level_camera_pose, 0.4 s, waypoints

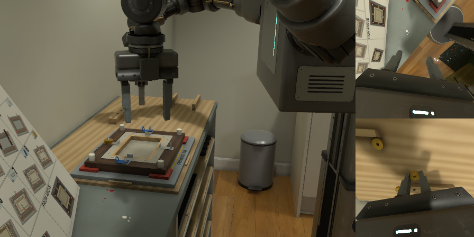R -131 412 1429, -1 100 0, 8 0 -100, 22. L -56 236 722, 0 100 0, 97 0 23, 64. Base. Camera 472, 0 32 95, 100 -1 0
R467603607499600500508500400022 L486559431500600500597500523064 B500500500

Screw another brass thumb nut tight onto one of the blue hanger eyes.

R468601578500600500576499435000 L486559430
